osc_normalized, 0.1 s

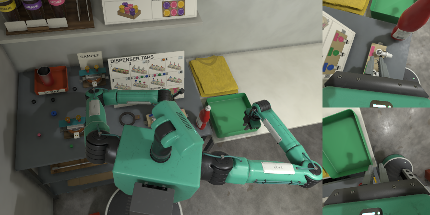R 452 -479 167, -1 1 -100, -95 -30 0, 17. L 517 -70 134, 30 -41 -86, -88 -47 -8, 13. Base. Camera -324 30 1453, 53 -1 -85, 15 -98 10

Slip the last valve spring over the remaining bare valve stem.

[0.000, 0.000, 0.000, 0.000, 0.000, 0.000, 0.69, 0.004, -0.050, -0.024, 0.006, 0.001, -0.008, 0.81, 0.000, 0.000, 0.000]
